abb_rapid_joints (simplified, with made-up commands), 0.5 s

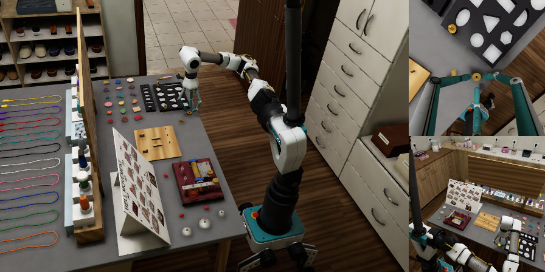R joints 132 104 -100 113 -90 109 0, 367 -498 43, 0 1 -100, -99 -17 0, 33, tips 0 -23 200, 20 11 200, -20 12 199. Torso joints 175. Base. Camera 758 982 1228, -23 -71 -67, -96 26 6
MoveAbsJ [132.4,104.1,-100.5,112.9,-89.6,108.6,-0.4], v10, fine, tool0;
g_MoveTo 33.5;
Set_thumb [0.0,-23.3,199.7];
Set_index [20.5,11.2,199.8];
Set_middle [-19.7,11.5,199.4];
Set_torso [174.6];
Set_base [0.0,0.0,0.0];

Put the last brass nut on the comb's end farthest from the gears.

MoveAbsJ [130.8,104.9,-102.0,113.5,-91.1,105.4,-1.2], v20, fine, tool0;
g_MoveTo 33.8;
Set_thumb [0.0,-23.5,199.7];
Set_index [20.4,11.2,199.8];
Set_middle [-19.3,11.6,199.4];
Set_base [0.1,0.0,0.0];
